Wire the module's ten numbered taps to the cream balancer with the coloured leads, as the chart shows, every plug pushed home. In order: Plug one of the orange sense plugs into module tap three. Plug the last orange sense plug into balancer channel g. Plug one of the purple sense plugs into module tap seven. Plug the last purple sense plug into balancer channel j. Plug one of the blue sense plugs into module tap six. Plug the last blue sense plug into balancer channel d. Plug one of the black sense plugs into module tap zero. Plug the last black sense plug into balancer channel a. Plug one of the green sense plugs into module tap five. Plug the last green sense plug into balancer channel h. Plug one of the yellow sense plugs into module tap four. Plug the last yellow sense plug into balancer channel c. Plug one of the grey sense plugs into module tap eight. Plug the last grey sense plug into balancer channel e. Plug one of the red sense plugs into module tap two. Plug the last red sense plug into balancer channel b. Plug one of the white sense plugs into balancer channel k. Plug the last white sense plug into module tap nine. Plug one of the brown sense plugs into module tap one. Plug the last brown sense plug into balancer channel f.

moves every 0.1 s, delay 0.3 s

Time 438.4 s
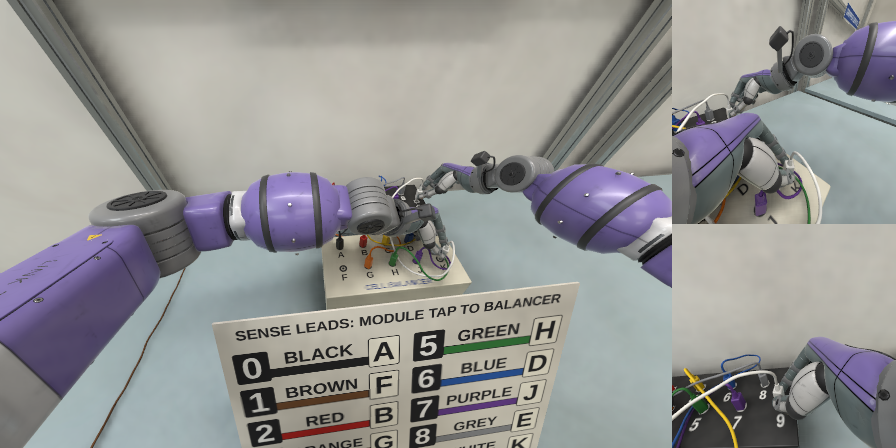C546 R556596373436576510515500599002t516534624i516556626m506545562r490543555e606553273 L553594324557577469452500412000t515463624i517442626m507455562r490457556e441555300 E500546

R499504499t503528488 L499504500
R499506499 L499506500
R500507499
R500507499 L499506500
R499505499 L500504500
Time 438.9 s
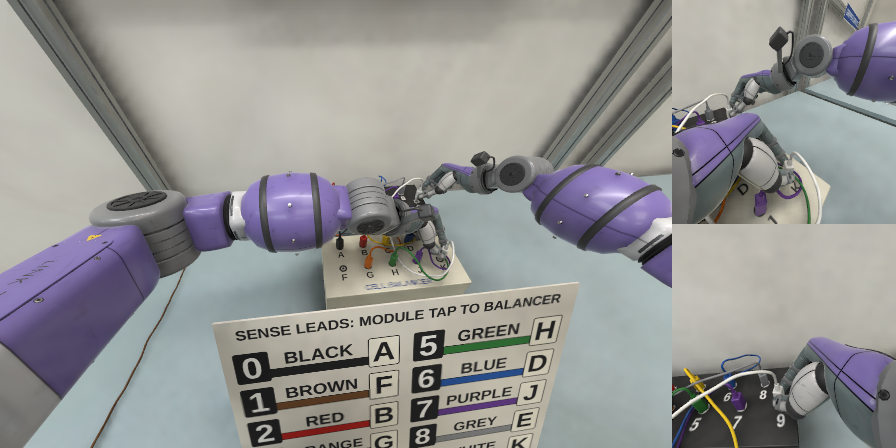C546 R556596373436576510515500599001t516535624i516556626m507545563r490543556e606553273 L553594324557576470452500412000t515463624i516442626m507455562r490457556e441555300 E500546

hold
hold
hold
R500503499 Lt504472487i505528486
L499503501
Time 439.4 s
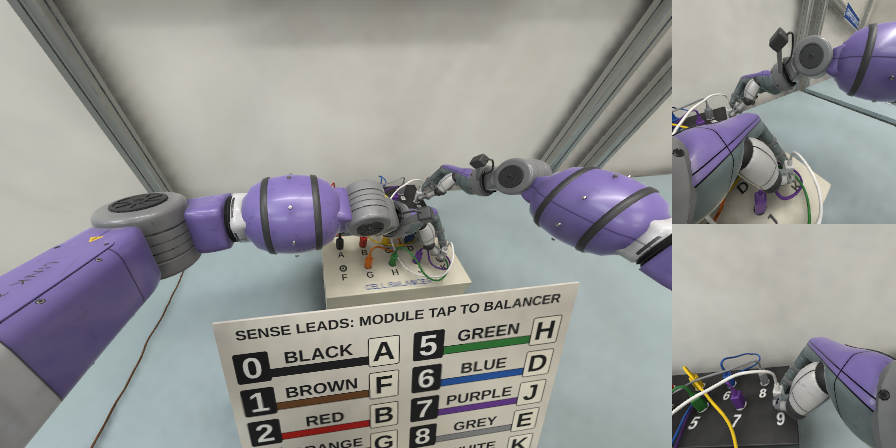C546 R556597373436576510515499599001t516535624i516556626m507545563r490543556e606554273 L553595324557577470452500412000t515463624i516442626m507455562r490457556e441556300 E500546

R500504499 L499504500
R499505498 L499506499
R498506499 L500506499
R498506500 L501506500
R499506501 L501506501
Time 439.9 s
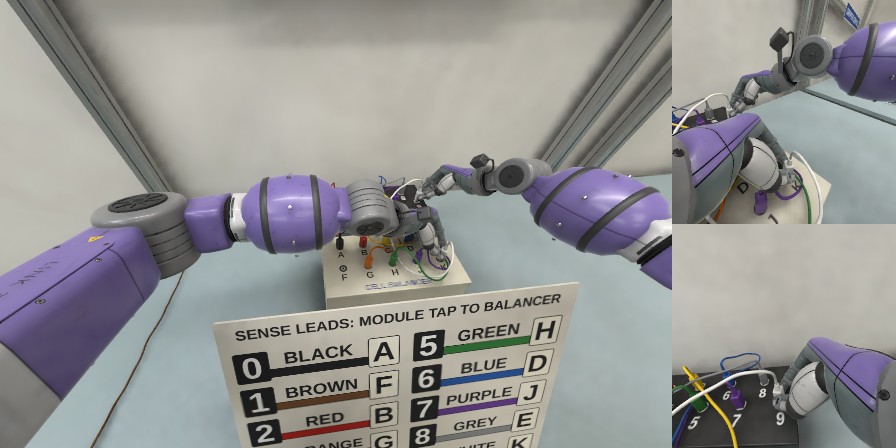C546 R556597373436576510515500599001t516535624i516556626m507545563r490543556e606554273 L553595324557577470452500412000t515463624i516442626m507455562r490457556e441556300 E500546

R501507501 L500506502
R501507500 L498506502
R501508498 L498507501
R501510498 L498509499
R500513498 L499511499
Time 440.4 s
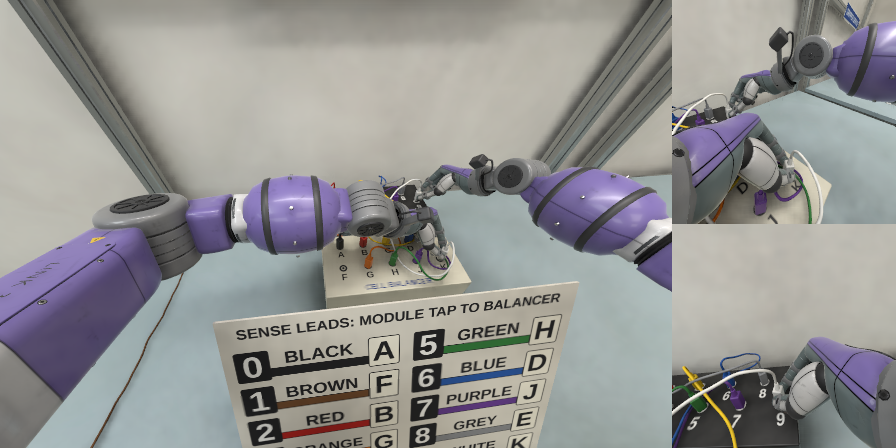C546 R556597373436576510515499599001t516535624i516556626m507545563r490543556e606554274 L553595324557576470452500412000t516463624i516442626m507455562r490457556e441556300 E500546

R499516499 L499513499
R499517499t501527489i506471486m500500499r500500499 L499515500
R500514499 L499515500
hold
R499514499498499499500
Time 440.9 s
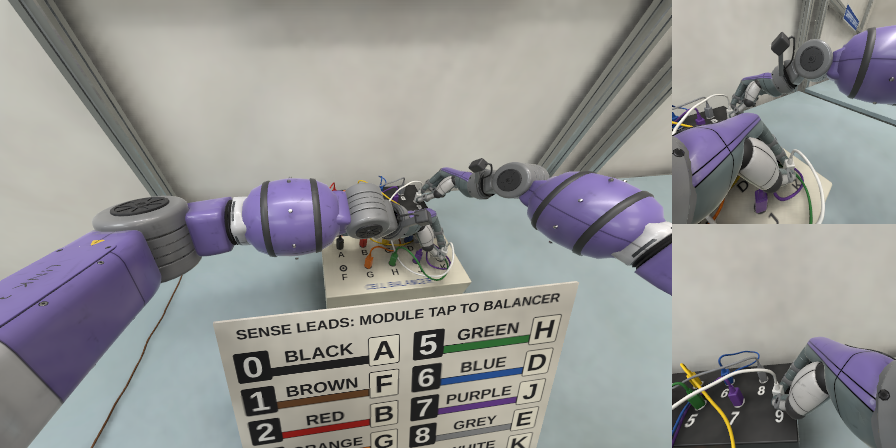C546 R557599373436576511515499599001t517534624i516556625m507545563r490543556e606555273 L553597324557576470452501412000t516463624i517442626m507455562r490457556e441557299 E500546

hold
hold
R499507499 L500505501
R500501499t501521492i504479490 L500501501t502473488e500496502
R500500500t500507498i501492497 L500500501t501481492i503521491m500500502r500501502e500496502
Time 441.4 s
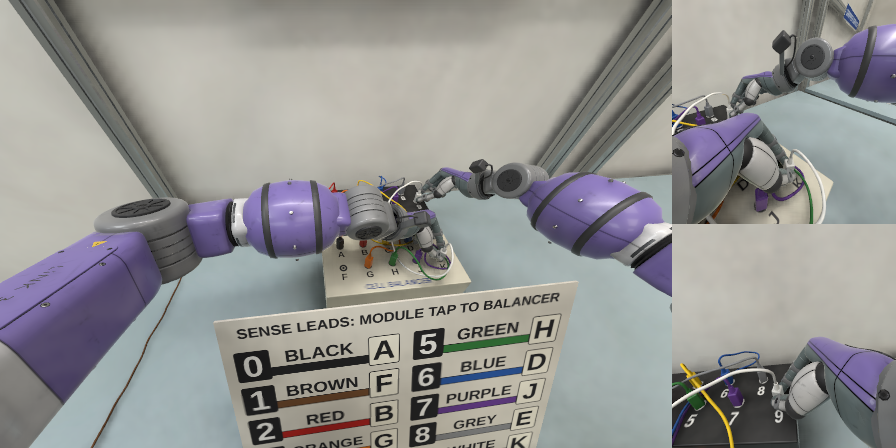C546 R557599374436576511515498599001t517534624i516555626m507545562r490543555e606555274 L553597324557576470452501412000t517463624i517442626m507455562r490457556e441557300 E500546

Rt501499500i500500499 Lt500496498i500506497m500501507r500503506e500498501
Rt501499500i500501500 Lt499506500i499495500m499500507r500502506
Rt501499500i500501500 Lt499508500i499493500m499501509r500501506
Rt500498500i500501500 Lt499508500i499493500r500501505
Rt500495500i499506500m500500502r500499502 Li500496500
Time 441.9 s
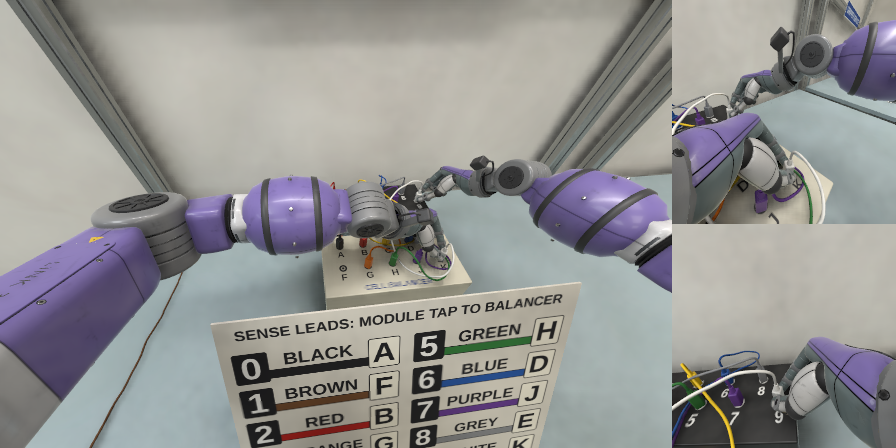C546 R556598373436576509514500599004t517532624i516558626m507545562r490543555e606554273 L553596324556577469452500412003t516465624i516440625m507456568r490459561e441556299 E500546

Rt499495500i499508500m500497504r500499505 Lt499504500i500499500m500500502r500500502
Rt498498500m500500505r500499505
Rt498501500i499502500m500498506r500499506 Lt499502501m500499502
Rm500501507r500499505 Lt499501501
Ri500499500r500499504 Lt499500501
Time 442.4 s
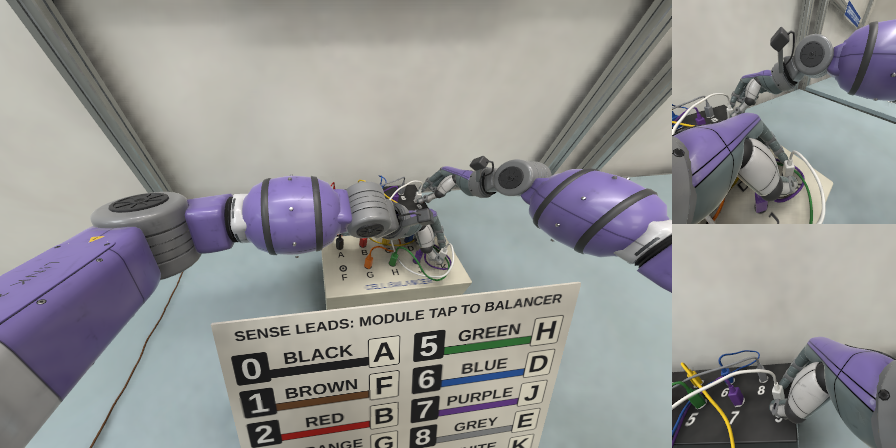C546 R557598373436577509514500599012t516527624i515565626m507543566r490542560e606554273 L553596324556577470452500412012t516473624i515435625m506457574r490460566e441556300 E500546

R500500500t500499500i500501500m499501504r500499503 L500501501t499501500i500499500
R502496500 L498496502
R505489499r500500501 L496490503
R508480499e506487497 L493480505t498500500
R510472499 L490471506m500500499
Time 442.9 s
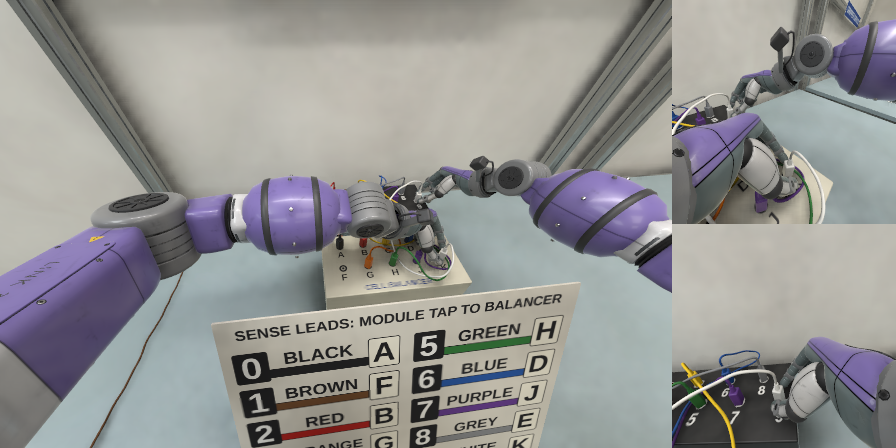C546 R557598372436577509514500599012t515528624i515566626m506543573r490540566e606554273 L553596324556577470453500412013t515474625i516434625m506457575r490460566e441556300 E500546

R511462499 L489462506
R510460498t500498500i500501500 L490460504t501499500
R509457497i500502500 L487457505501501501500e489471504
R506459495500501500500 L482460506503502503500e486470502
R503469491500502500500 L470469509507504505500e478473498
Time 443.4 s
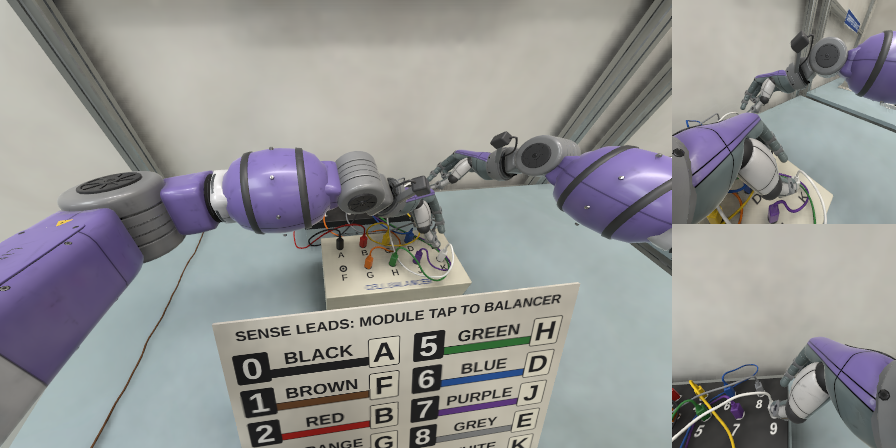C546 R562582372436577509514500599013t515527625i515567626m506543574r490540566e610547271 L548580327557577470453500412014t514474625i516434625m506456574r490460566e436547301 E500546

R500479487500503500500 L460479510511506508500
R499486485500504500500 L453487511513507509500
R498486485500504500500 L453488511513508510500
R499487485500504500500 L451489512514508510500
R499487485499504500500 L451488512514508510500e470485485
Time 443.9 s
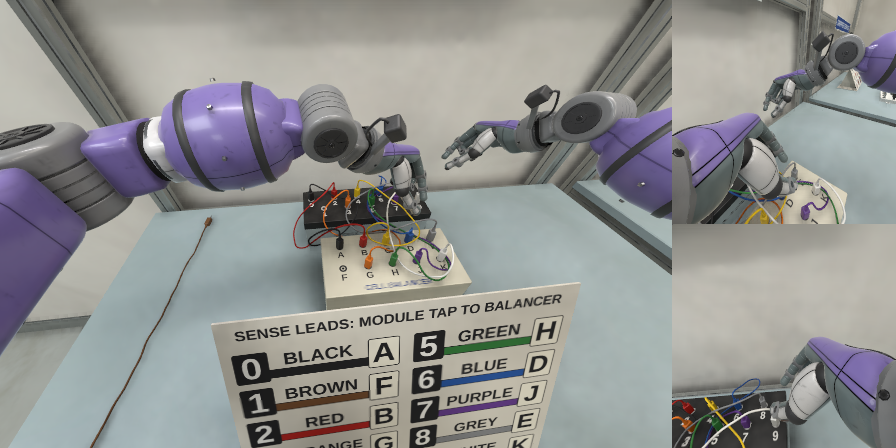C546 R563567367437577512519500598015t515525625i515568626m506543574r490540566e614541266 L532565331546586478446507416014t515473625i516434625m506456574r490460566e424534299 E500546

R498487484499503500500 L451489512513507510500e470486483
R498486484500503500500 L451488512513507510500e472488482
R499487484500504500500 L451490511513508511500e474492482
R499487485500504500500 L451489511514508511500e475492481
R499488486500504500500 L453490511513507510500
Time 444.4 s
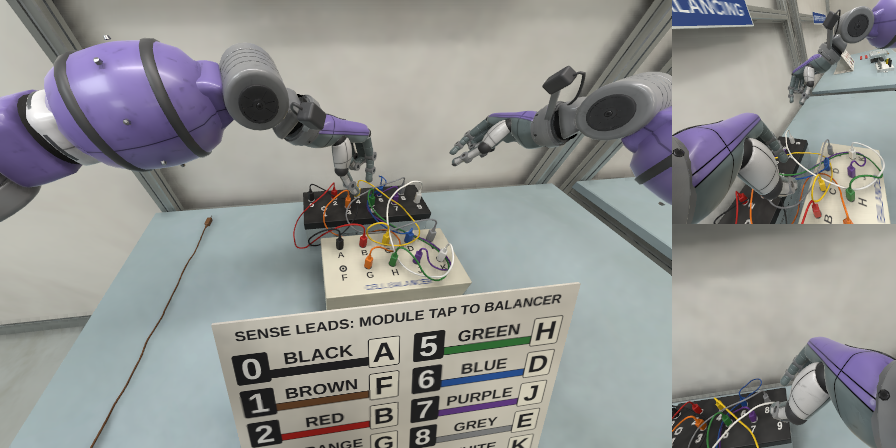C546 R563561360438577516525500597015t515525625i515568626m506543574r490540566e617538261 L508560337530595493435516426014t515473625i516434625m506456574r490460566e411528293 E500546

R499487486500503501500 L454490511513507509500
R499490488499502501500 L463493509510506508500
R499493492499502500500 L474495506507504506500
R499497496 L487497503
L496499501501501501500
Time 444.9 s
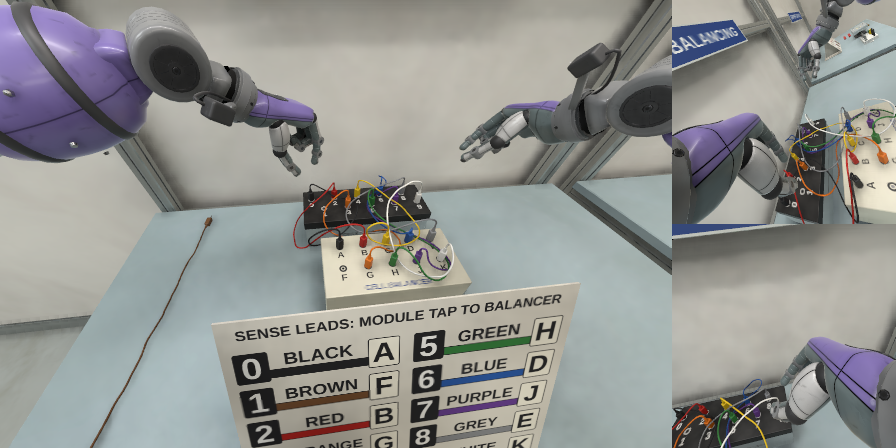C546 R562554352439576521531500595015t515525625i515568626m506543574r490540566e620535255 L483555343514598514423519439014t515473625i516434625m506456574r490460566e398525283 E500546

hold
hold
hold
B500504497
B499511493
B498518487
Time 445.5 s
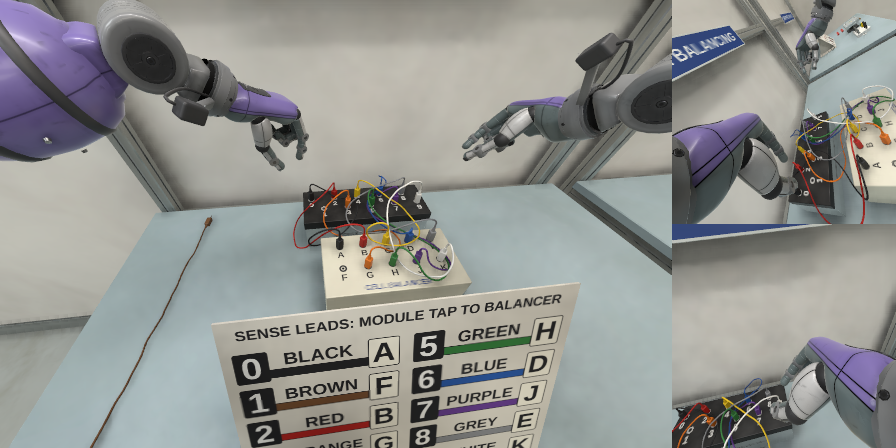C546 R562553351439577521533500594015t515525625i515568626m506543574r490540566e621534254 L478554345510598518420519443014t515473625i516434625m506456574r490460566e395525280 E500546

B497525483
B497530479
B497534477
B497534476
B497534476
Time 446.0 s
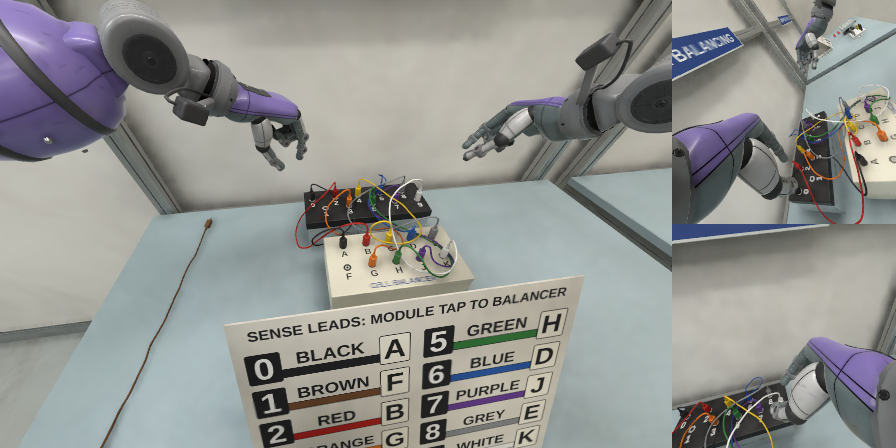C546 R562553351439577521533500595015t515525625i515568626m506543574r490540566e621534254 L478554345510598518420519442014t515473625i516434625m506456574r490460566e394525280 E500546

B497532478
B497527481
B498521485
B499515490
B500507496
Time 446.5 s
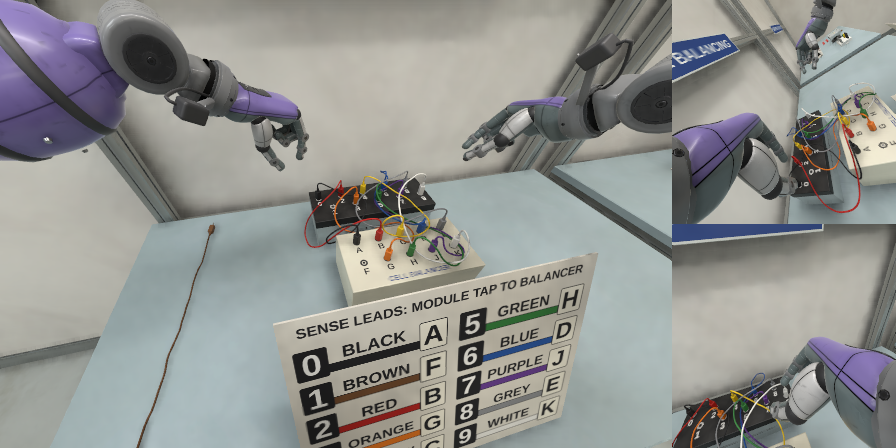C546 R562552351439577521533500595015t515525625i515568626m506543574r490540566e620534253 L478554345510598518420519442014t515473625i516434625m506456574r490460566e394525280 E500546

hold
hold
L501500500
hold
hold
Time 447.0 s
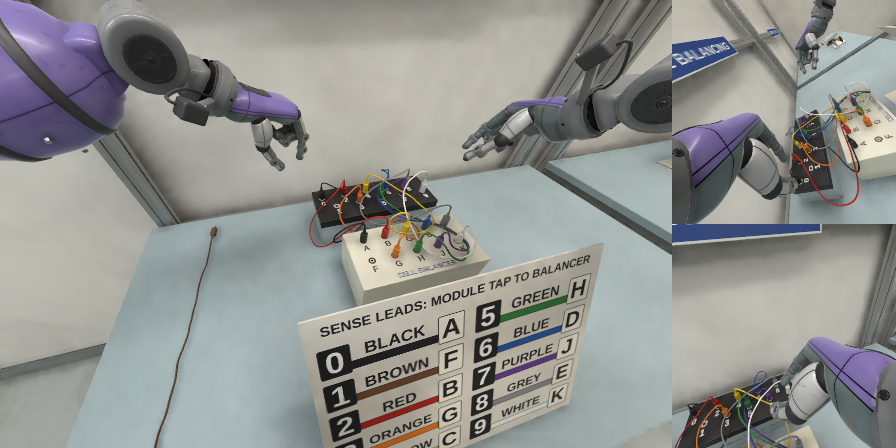C546 R562553351439577521533500594015t515525625i515568626m506543574r490540566e621534254 L478554345510598518420519442014t515473625i516434625m506456574r490460566e395525280 E500546

R499498498 L493505502502501501500
R500496496500501500500 L485510504505502503500
R499493493500502500500 L472517506508504506500
R498492490500503500500 L462522508510506508500
R498491489500503500500 L457527509511506508500
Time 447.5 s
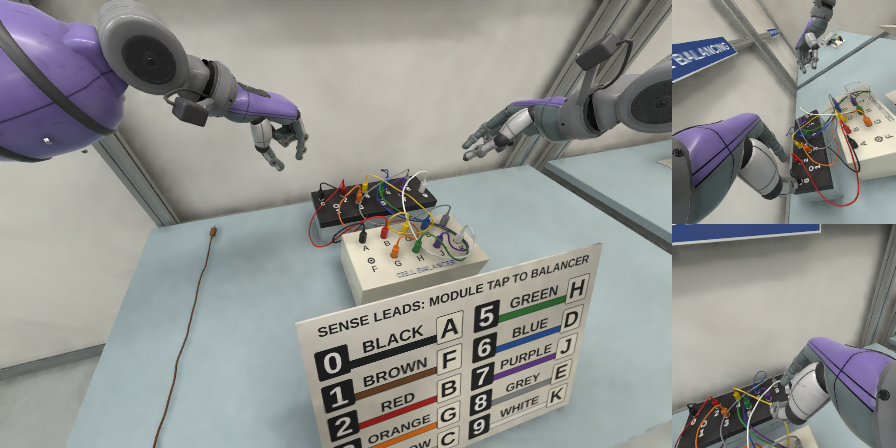C546 R562552350439577521533500594015t515525625i515568626m506543574r490540566e621534254 L476555345509598520420519443014t515473625i516434625m506456574r490460566e393526278 E500546

R499490489500503500500 L457527510512506508500
R499489489500503500500 L456527510513507509500
R498489488500503500500 L456527510512507509500e487507478
R498490488500503500500 L456528510512506509500e489506480
R498490489500503500500 L456528511513506509500
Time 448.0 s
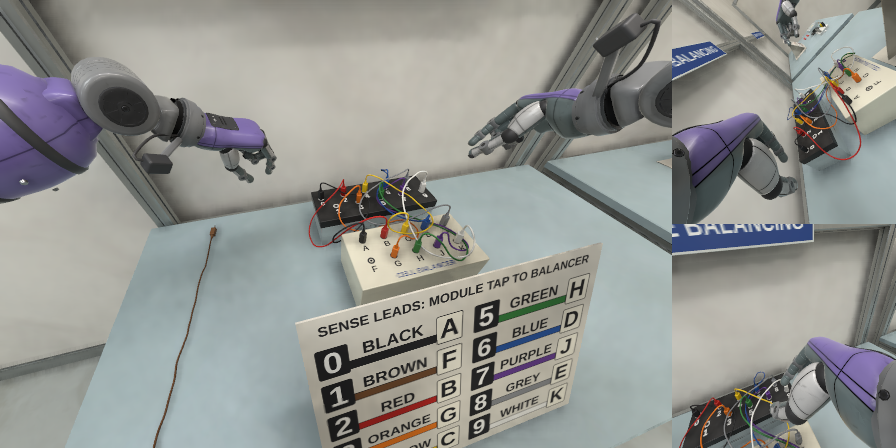C546 R561548345441577524538500593015t515525625i515568626m506543574r490540566e622532250 L456567350499593538412517456014t515473625i516434625m506456574r490460566e385533267 E500546

R498491489 L455529510513507509500
R498489489500502500500 L455528510513507509500
R498490489500503500500 L456527510512506509500
R498490489500503500500 L456528510512506509500
R499490489500503500500 L457529510512506509500
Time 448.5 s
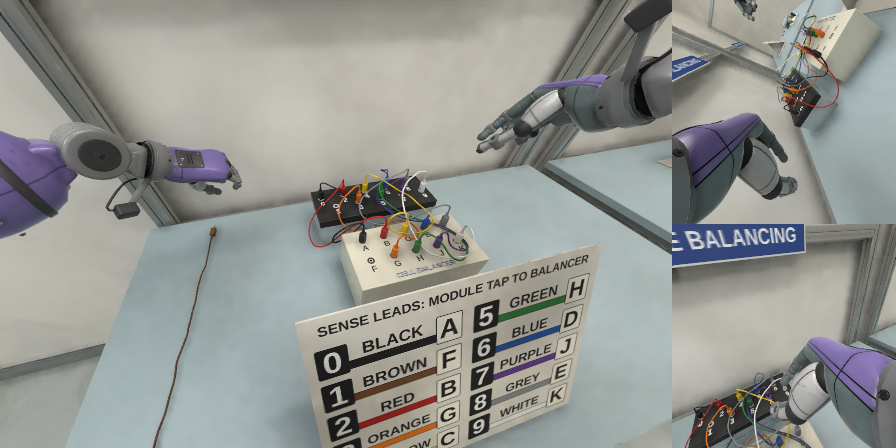C546 R560542340442577527542500591015t515525625i515568626m506543574r490540566e623531248 L432581356491581558405511470014t515473625i516434625m506456574r490460566e380537257 E500546

R499490489500503500500 L461533509511506508500
R498490489500503500500 L474538507508504506500
R498491489499503500500 L486544504505502504500
R499493492 L495537502e506517505
R499495495500501500500 L499526500
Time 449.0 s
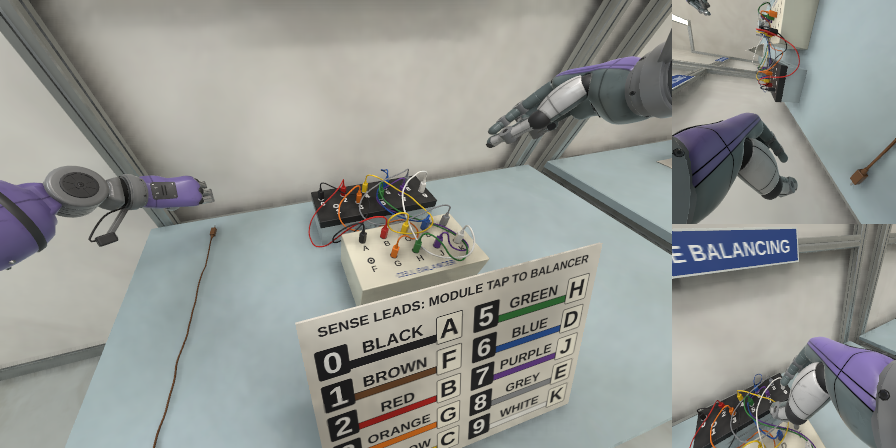C546 R560537334443576531547499588015t515525625i515568626m506543574r490540566e624529246 L411596362487567573402502481014t515473625i516434625m506456574r490460566e380546254 E500546

R500497497 L500513500
hold
hold
hold
hold
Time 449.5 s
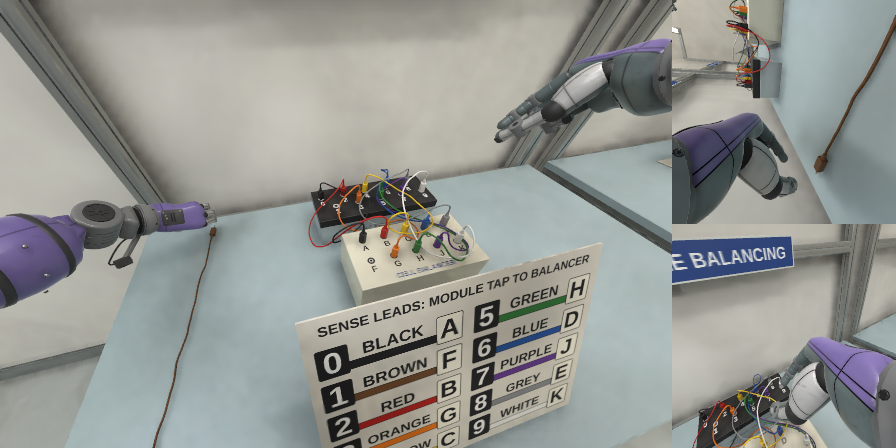C546 R559534331444577532550500587015t515525625i515568626m506543574r490540566e624528245 L409610362486564576402500482014t515473625i516434625m506456574r490460566e382552256 E500546

hold
hold
L501499500
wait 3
L500507500500501500500
L499514500
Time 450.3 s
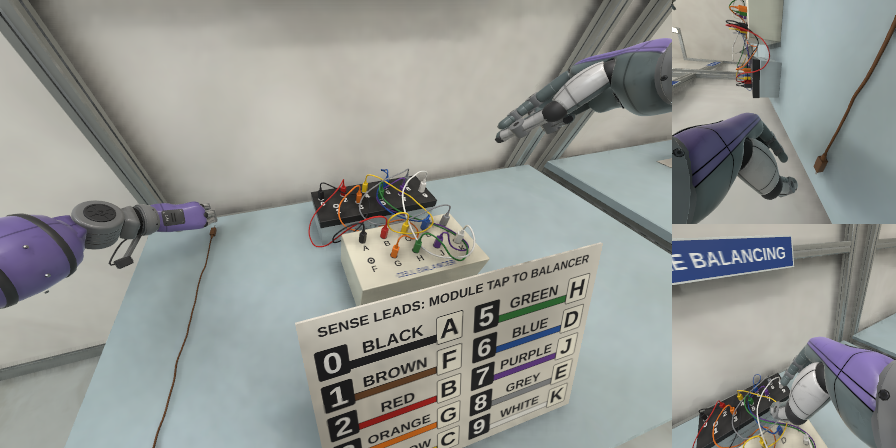C546 R559534331444577532550500587015t515525625i515568626m506543574r490540566e624528245 L409610362486564575402500482014t515473625i516434625m506456574r490460566e382551256 E500546

L499523500
L499527501
L500525500500501500500
L500517500
L500510500
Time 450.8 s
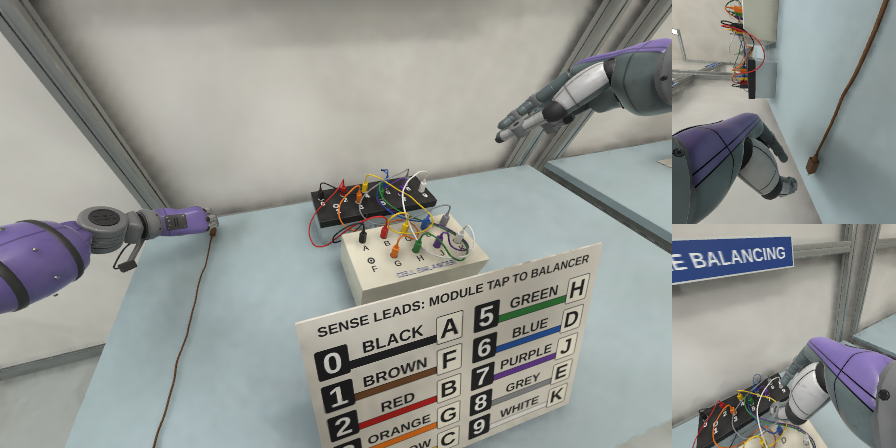C546 R559534331444577532550500587015t515525625i515568626m506543574r490540566e624529245 L409617362487564575402500483014t515473625i516434625m506456574r490460566e384557257 E500546

L500506500
L500503500
hold
hold
L500500500t500496500i499502500
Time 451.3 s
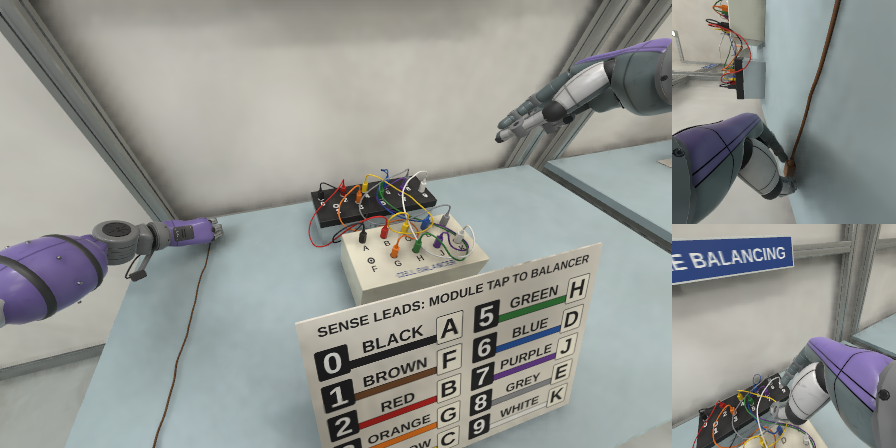C546 R559534331444577532550500587015t515525625i515568626m506543574r490540566e624528245 L409624362487564576401500484014t515473625i516434625m506456574r490460566e386561257 E500546

Lt500494500i499504500
Lt500494500i500504500
Lt500494500i500505500
Lt500495500i500505500
Lt500494500i500505500
Lt500498499i500501499
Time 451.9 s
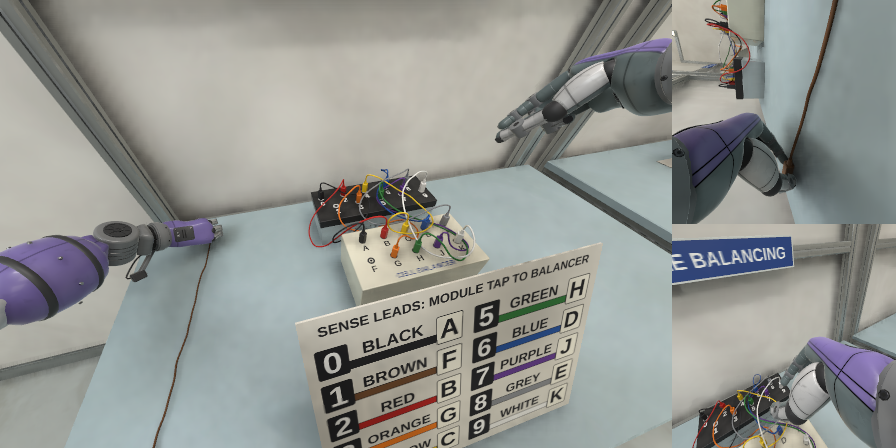C546 R559534331444577532550500587015t515525625i515568626m506543574r490540566e624528245 L409624362487564576401500483006t515468625i515437625m506456574r490460566e386561257 E500546

Lt501493498i501506498m500500499r500500499
Lt501488496i502512496m500500497r500500497
Lt502485495i503515495
Lm500500497r500500497
Lt502485495i502514495m500500497r500500497
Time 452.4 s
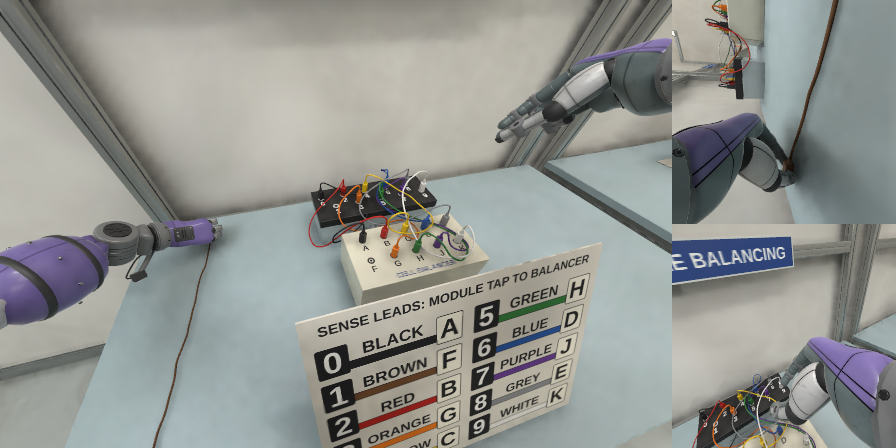C546 R559534331444577532550500587015t515525625i515568626m506543574r490540566e624529245 L409624362487564576401500483001t515464625i516440625m506456574r490460565e386561257 E500546

Lm500500497
Lm500500497r500500497
hold
R499500500 L500499500m500500497r500499497
R497500500500499500500 L500494500
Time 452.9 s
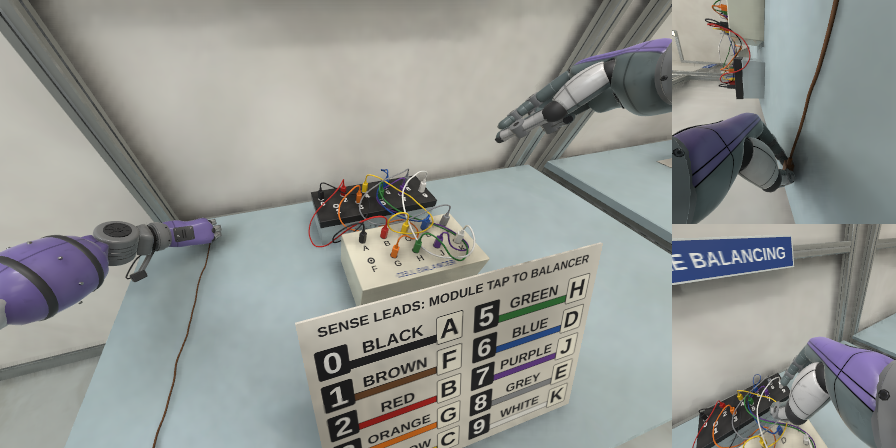C546 R559534331444577532550500587015t515525625i515568626m506543574r490540566e624529245 L409624362487564576401500483000t515464625i516441625m506456569r490460561e386561257 E500546

R494500500 L500486500m500500497r500499498
R490500501500498500500 L501476500500499499500
R486500501500497500500 L502468499499499497500m500500497r500499499
R484500502500496500500 L506462497497498492500
R483500501500496500500 L511461495495496488500
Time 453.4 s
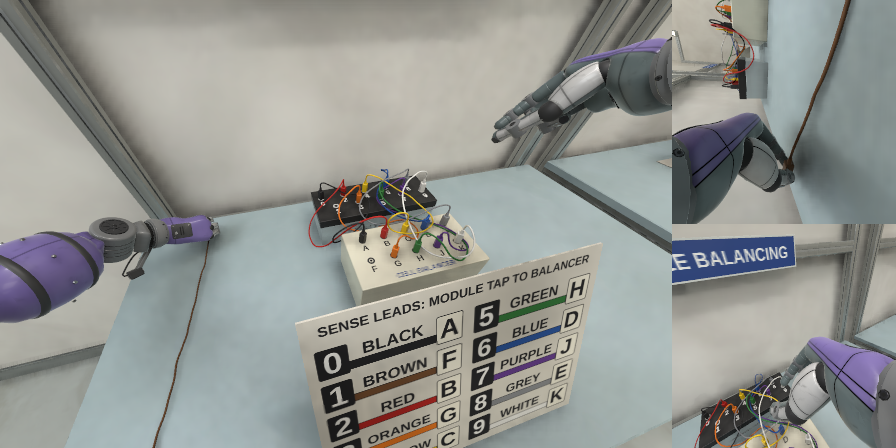C546 R557534331444577531548500587015t515525625i515568626m506543574r490540566e623529247 L409619362487564576401500483000t515464625i516441625m506456565r490458557e385558256 E500546

R484500501500496500500 L514462494494494485500e491479493
R484500501500497500500 L515462493494494483500e492480493
R484501502500497500500 L516462493494494482500
R484501502500496500500 L516463493494494483500
R484501502500496500500 L516463493493494483500
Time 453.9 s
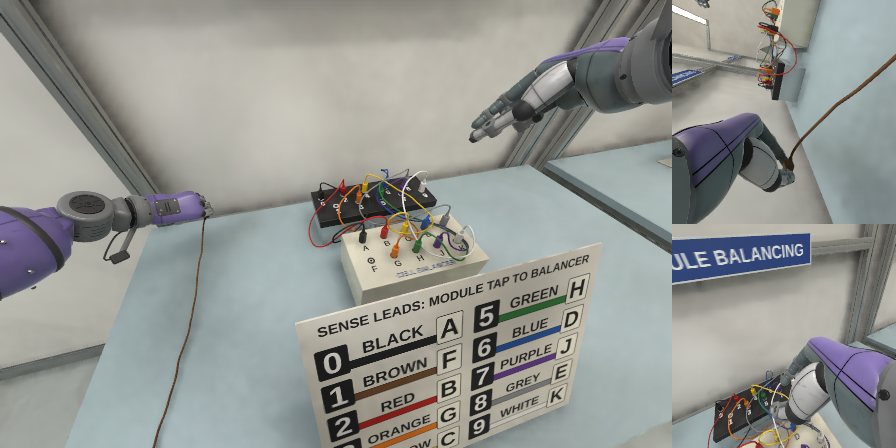C546 R548534331442577527543500591015t515525625i515568626m506543574r490540566e621529254 L415599360496572569405520474000t515464625i516441625m506456563r490458556e380547253 E500546

R484500501500496500500 L516462493493494482500
R484500501500497500500 L516462493494494482500
R483500501500497500500e495496511 L516462493494494482500
R484500501500497500500e494496511 L515463493493494482500
R484500501500496500500 L515463493493494483500
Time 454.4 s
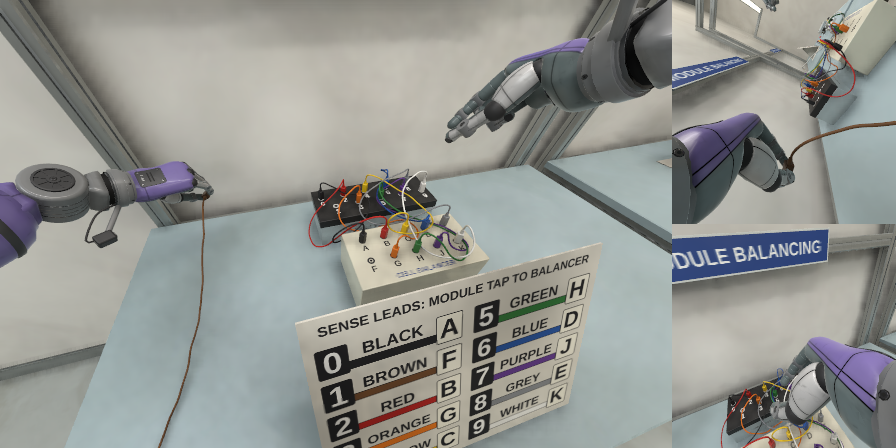C546 R540534332440577524537500593015t515525625i515568626m506543574r490540566e618530261 L423580356512578561419544461000t515464625i516441625m506456563r490458556e377541249 E500546

R484501502500496501500 L516462492494493483500
R484501502500496500500 L516464492494494482500
R484500501500496500500 L516463493494494482500
R483500501500497500500 L515463493493494482500
R483500502500497500500 L516463492493494482500
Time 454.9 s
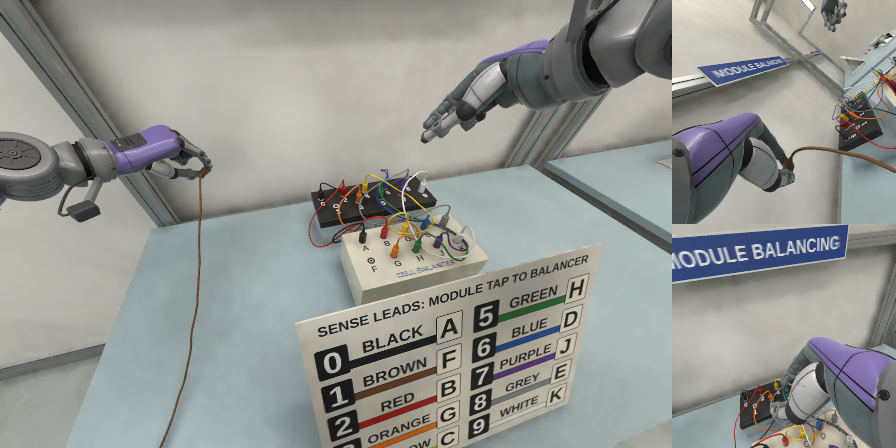C546 R532535332439576520531500595015t515525625i515568626m506543574r490540566e616529265 L431563352528578556438559448000t515464625i516441625m506456563r490458556e376536246 E500546

R484500502500497500500 L516463492493494482500
R485500501500496500500 L516464493494493483500
R484501501500496500500 L516464492494493482500
R483501501500496500500 L517464492493493482500
R484501502500497500500 L516464493493494482500
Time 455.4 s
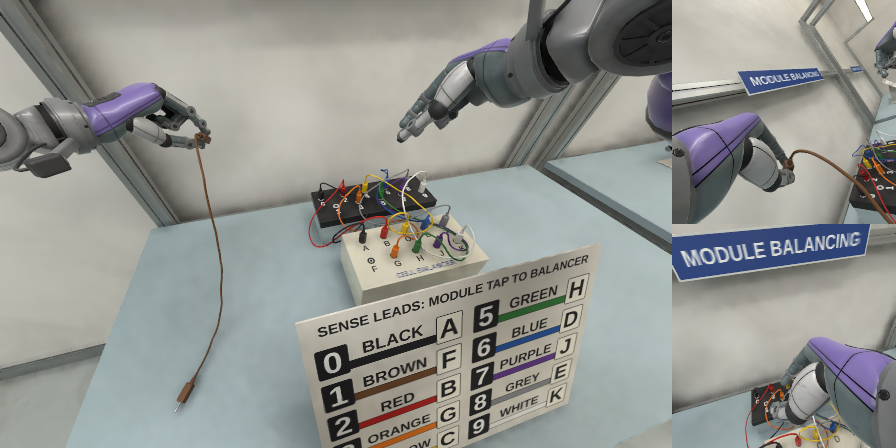C546 R523535333438577516524500597015t515525625i515568626m506543574r490540566e610530273 L441542348548572551468568434000t515464625i516441625m506456563r490458556e375531243 E500546

R484500502500497500500 L516463493494494483500
R484500501500497501500 L513465493495495485500e500494503
R484500501500496501500 L509469495496496490500e501492504
R483500501500496500500 L505471497498498494500
R483500502500496500500 L502473500499499497500
